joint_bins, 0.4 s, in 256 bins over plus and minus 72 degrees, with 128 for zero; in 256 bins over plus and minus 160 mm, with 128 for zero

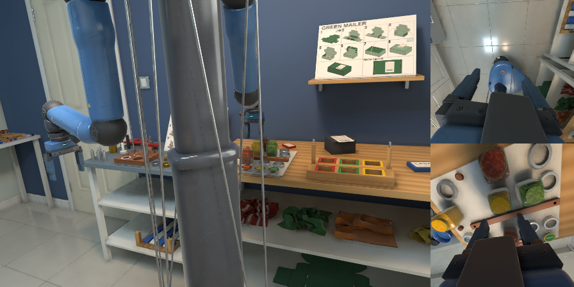R joints 32 21 71 0 -92 22, 493 -469 919, 0 -1 -100, -81 -59 0, 63. L joints 31 -7 111 0 -104 0, 345 375 945, 0 0 -100, 52 -86 0, 94. Torso joints 830. Base. Camera -803 215 1284, 91 -33 -26, -36 -93 -7

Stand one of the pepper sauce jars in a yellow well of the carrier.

129 135 109 128 139 126 171 128 128 128 128 128 128 255 128 128 128 128
